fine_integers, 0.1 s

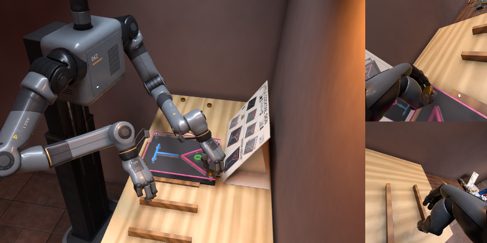R 402 -260 142, 0 2 -100, 83 -56 -1, 38, tips 17 19 123, 26 74 124, 6 74 125, -13 40 66. L 557 1 60, -1 0 -100, -95 33 1, 17, tips 17 -30 124, 25 -65 124, 6 -63 124, -13 -42 57. Base. Camera 798 -937 1006, -29 75 -59, 93 37 1
40173,-26013,14216,-27585,-14689,-113,3849,1680,1913,12341,2604,7430,12424,560,7393,12455,-1312,4033,6629,55715,72,6038,18203,-25506,-30,1748,1662,-2981,12351,2515,-6495,12442,560,-6264,12420,-1349,-4213,5688,0,0,0

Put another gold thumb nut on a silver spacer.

40161,-26014,14220,-27583,-14688,-117,3785,1691,1922,12343,2600,7435,12422,560,7357,12448,-1335,4066,6614,55754,33,5658,18210,-25508,-23,279,1845,-4253,11982,2417,-5825,12260,560,-5658,12251,-1327,-4138,5739,-3,2,1
